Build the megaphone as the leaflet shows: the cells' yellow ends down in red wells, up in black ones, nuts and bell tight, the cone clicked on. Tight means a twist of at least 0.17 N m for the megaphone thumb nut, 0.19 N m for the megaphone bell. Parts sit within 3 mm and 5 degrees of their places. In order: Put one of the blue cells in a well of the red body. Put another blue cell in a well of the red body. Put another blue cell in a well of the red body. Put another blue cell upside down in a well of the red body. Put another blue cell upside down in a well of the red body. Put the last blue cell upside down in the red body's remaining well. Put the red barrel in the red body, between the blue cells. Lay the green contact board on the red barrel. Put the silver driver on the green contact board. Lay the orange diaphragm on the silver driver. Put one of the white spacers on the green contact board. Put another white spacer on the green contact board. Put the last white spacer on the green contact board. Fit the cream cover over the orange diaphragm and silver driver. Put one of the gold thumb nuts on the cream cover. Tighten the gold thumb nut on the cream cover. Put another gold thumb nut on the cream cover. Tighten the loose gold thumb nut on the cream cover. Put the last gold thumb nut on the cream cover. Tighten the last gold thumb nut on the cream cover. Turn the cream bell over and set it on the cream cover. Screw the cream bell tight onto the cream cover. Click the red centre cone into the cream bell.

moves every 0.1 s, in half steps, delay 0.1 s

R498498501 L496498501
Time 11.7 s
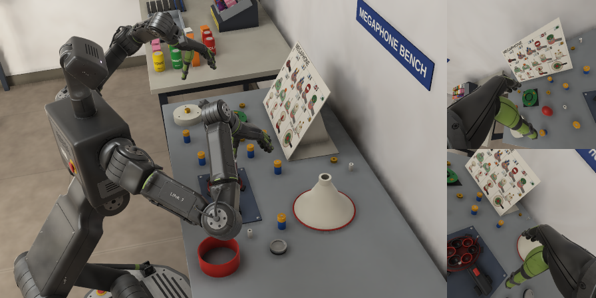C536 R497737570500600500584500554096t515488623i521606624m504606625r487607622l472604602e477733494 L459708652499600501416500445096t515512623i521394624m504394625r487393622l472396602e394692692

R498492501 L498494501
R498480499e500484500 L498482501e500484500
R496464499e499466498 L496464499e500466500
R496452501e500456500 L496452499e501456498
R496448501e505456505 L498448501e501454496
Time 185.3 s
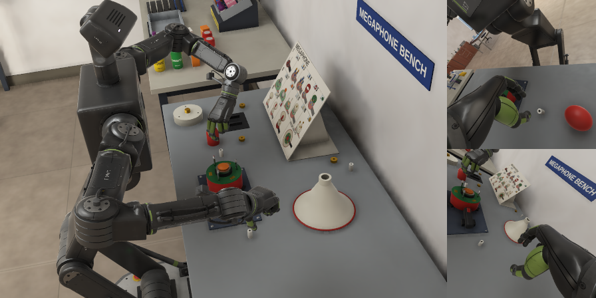C536 R504739503513597518556477580051t515513625i524580626m506579625r490540566l478539559e417684449 L471768639499600499558501582032t515477624i524430625m506429625r490460566l479461559e436700704

L498556506
L498528499
L498508501
hold
hold
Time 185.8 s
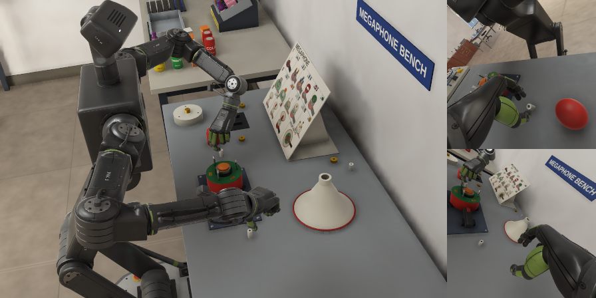C536 R504739503513597518556477580051t515513625i524580626m506579625r490540566l478539559e417684449 L471776640499600500557501582032t515477624i524430625m506429625r490460566l479461559e437703704

hold
hold
L498514501t500495500i500504500m500505500
L496528501502500499500
L496532501t500495500i500505500m500505500
L498528501t500495500i500505500m500505500
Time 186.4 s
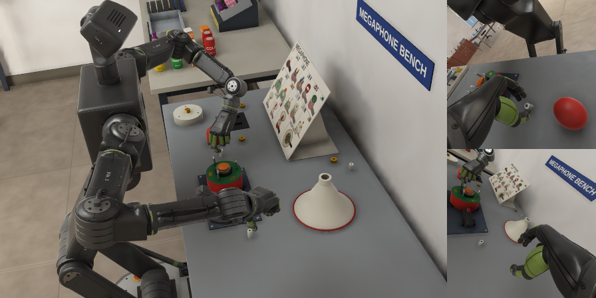C536 R504739503513597518556477580051t515513625i524580626m506579625r490540566l478539559e417684449 L471780640499600501557500582024t516472624i524433625m506433625r490460566l479461559e437706703

L499518502i500505500m500505500
Lt499496500i500505500m500505500
Lt499496500i500505500m500505500
Lt500496500i500505500m500505500
Lt500495500i500505500m500505500
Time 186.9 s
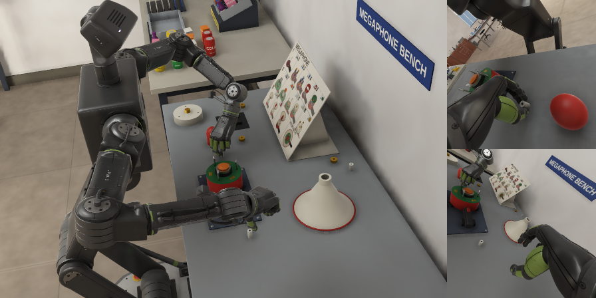C536 R504739503513597518556477580051t515513625i524580626m506579625r490540566l478539559e417684449 L471784640499600501557500582010t515466625i524441625m506441625r490460566l479461559e438707702

L498498501t500499500i500505500m500505500
Lt500496499i500501499m500501499
Lt501491497i499503498m500502498r500500498l500500499
Lt502486495i499504498m500504497r500500497l500500497
hold
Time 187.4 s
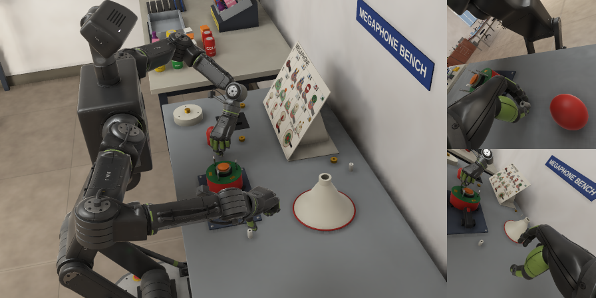C536 R504739503513597518556477580051t515513625i524580626m506579625r490540566l478539559e417684449 L471784640499600501557500582006t515465624i524443625m506443625r490460565l479461559e437707702

Li499506498m500506497r500500497l501500497
Lt501490497i498507498r500500497
L498494501l501499498
L498472501m499506498r500500497l500500498
L497446497
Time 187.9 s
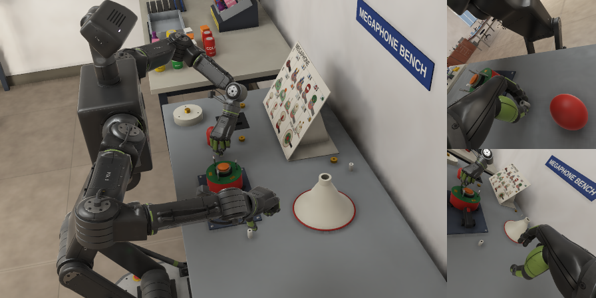C536 R504739503513597518556477580051t515513625i524580626m506579625r490540566l478539559e417684449 L471783640499600501557500582006t515464624i524443626m507443625r490460561l479460555e437706703

L495424486500504500500r500499497l500500498e500464506
L495410472500510500500e516458496
L494410445500520500500e536464481
L491416419500528500500r500499499l500499499e561472459
L489424404500534500500e576472442
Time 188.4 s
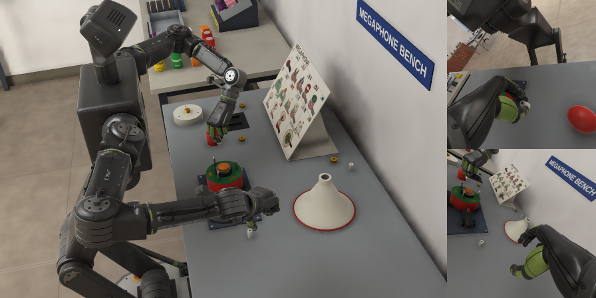C536 R504739503513597518556477580051t515513625i524580626m506579625r490540566l478539559e417684449 L470761631500600501566499575005t515464624i524443626m506444625r490459557l479460552e444697699

L490432400500536500500e582472427
L487446397500536500500m500505498r500499499l500499499e581478416
L487466403500532500500e571488414
L492504440500520500500e546504438
L495536480500508500500
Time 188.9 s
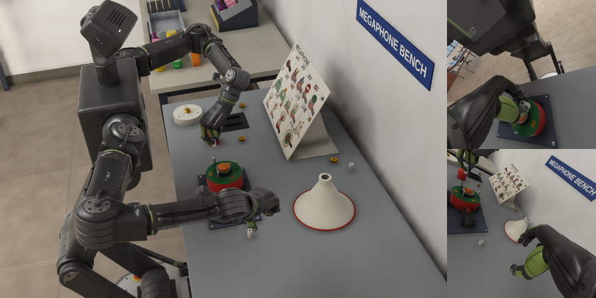C536 R504739503513597518556477580051t515513625i524580626m506579625r490540566l478539559e417684449 L468748604500600502586499551005t515464624i524443626m506443625r490458556l478458551e463692680

L498530501
L497510503
hold
hold
L498498501
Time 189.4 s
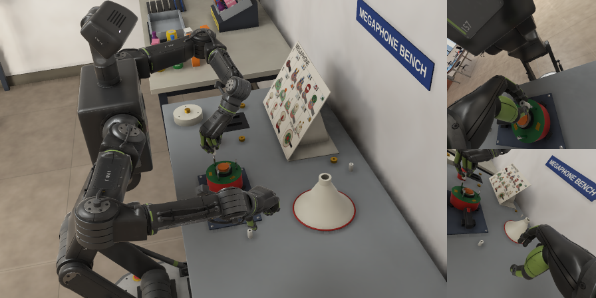C536 R504739504513597518556477580051t515513625i524580626m506579625r490540566l478539559e417684449 L468753603500600502587499550005t515464624i524443626m506443625r490458556l478458551e463695679

hold
hold
hold
hold
hold
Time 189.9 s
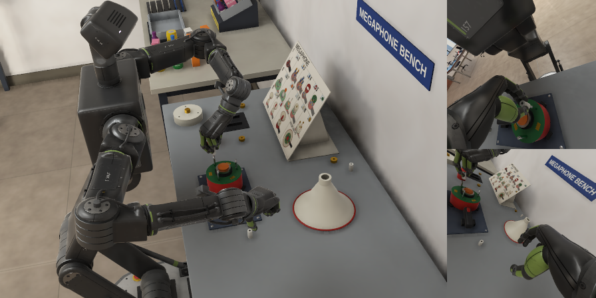C536 R504739503513597518556477580051t515513625i524580626m506579625r490540566l478539559e417684449 L468753603500600502587499550005t515464624i524443626m506443625r490458556l478458551e463695679

hold
L499498502497500503500
L499500504495500505500
L499500504495500505500
L499500504495500505500
L499500504496500505500
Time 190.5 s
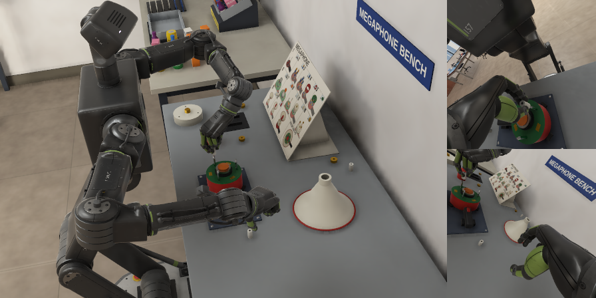C536 R504739503513597518556477580051t515513625i524580626m506579625r490540566l478539559e417684449 L468753603497600499587503550005t515464624i524443626m506443625r490458556l478458551e462697680

L499500504497500503500
L498498501498500501500
hold
hold
hold
hold
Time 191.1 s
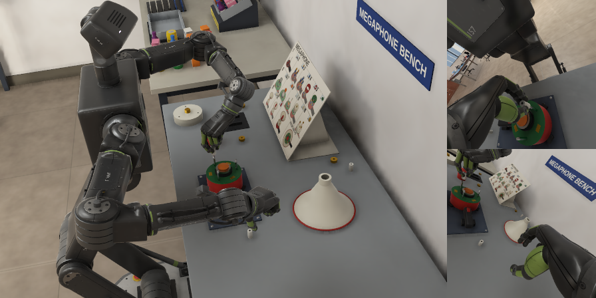C536 R504739503513597518556477580051t515513625i524580626m506579625r490540566l478539559e417684449 L468753604495600497587506550005t515464624i524443626m506443625r490458556l478458551e462697680

L498502501
L496506499
L496508499
L498508501
L498510501
L498510501
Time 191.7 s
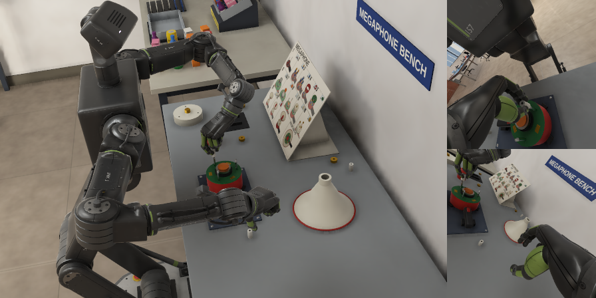C536 R504739503513597518556477580051t515513625i524580626m506579625r490540566l478539559e417684449 L468756603495600497587506550005t515464624i524443626m506443625r490458556l478458551e462699680

L498510501
L498510501
L498510501
L498508501
L498510501
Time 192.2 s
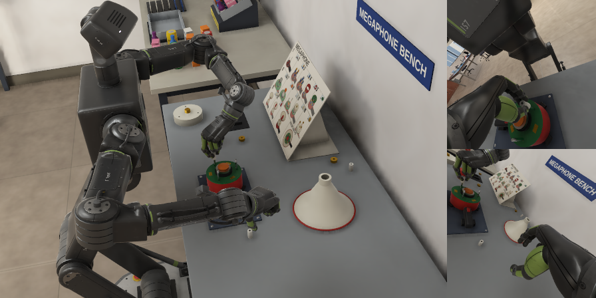C536 R504739503513597518556477580051t515513625i524580626m506579625r490540566l478539559e417684449 L468759603495600497587506550005t515464624i524443626m506444625r490458556l478458551e462701680

L498496501
hold
hold
hold
hold
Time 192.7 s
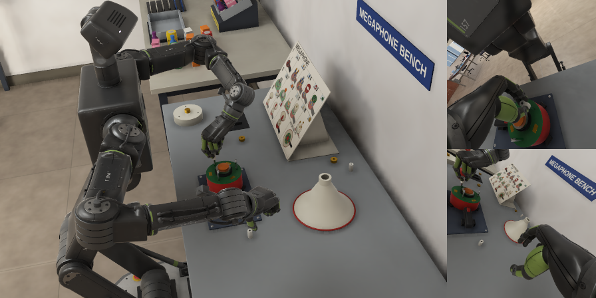C536 R504739503513597518556477580051t515513625i524580626m506579625r490540566l478539559e417684449 L468758603495600497587506550005t515464624i524443626m506443625r490458556l478458551e462701680

hold
L498500501
L498504501
L498508501
L498510501
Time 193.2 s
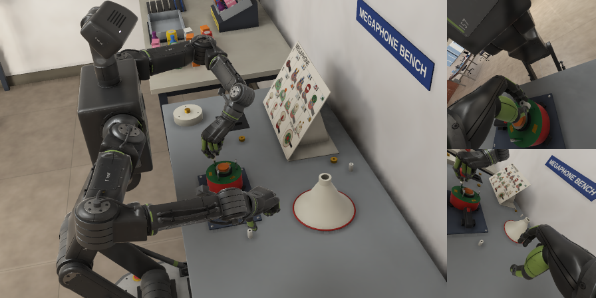C536 R504739503513597518556477580051t515513625i524580626m506579625r490540566l478539559e417684449 L468760603495600497587506550005t515464624i524443626m506443625r490458556l478458551e462701680

L498510501
L498510501
L498508501
L498508501
L498510501
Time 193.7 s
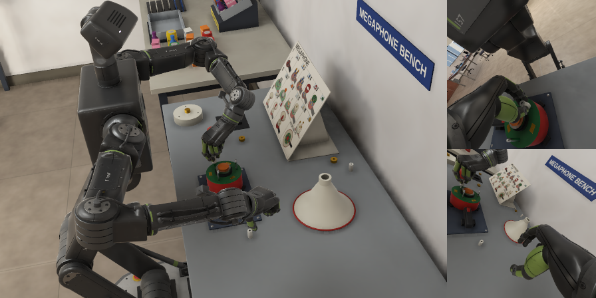C536 R504739503513597518556477580051t515513625i524580626m506579625r490540566l478539559e417684449 L468762603495600497587506550005t515464624i524443626m506443625r490458556l478458551e462703679

L498510501
L498508501
L498508501
L498510501
L498510501
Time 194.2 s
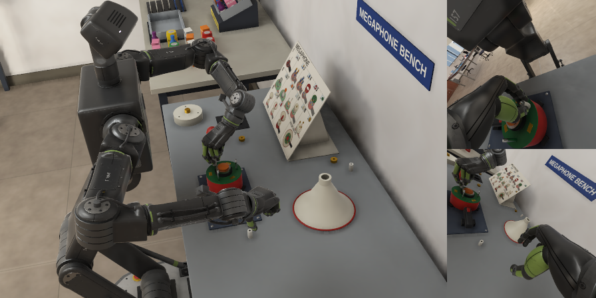C536 R504739503513597518556477580051t515513625i524580626m506579625r490540566l478539559e417684449 L468766603495600497587506550005t515464624i524443626m506444625r490458556l478458551e462705679

L498508501
Lt501490497m500506497r499499499
hold
hold
L498498501
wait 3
Lt500492498i499505498m499504498
Lt500497499i500502499m500501499
Lt500501500i500499500m500499500
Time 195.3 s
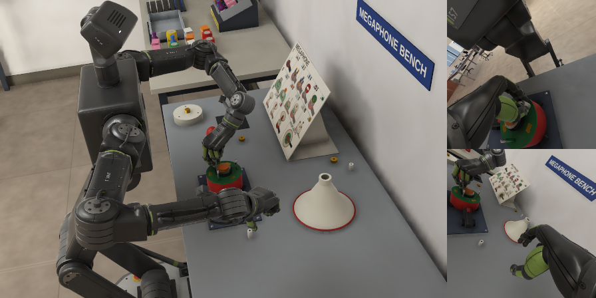C536 R504739503513597518556477580051t515513625i524580626m506579625r490540566l478539559e417684449 L468766603495600497587506550006t515465624i524444625m506444625r490457556l478458551e462705679

Lt500503500i500496500m501497500
Lt500505500i500495500m500495500
Lt500506500i500493500m500493500r500502504l500501504
Lt500503500i500495500r500501503l500501503
Li500498500m500498500r500502506l501502506
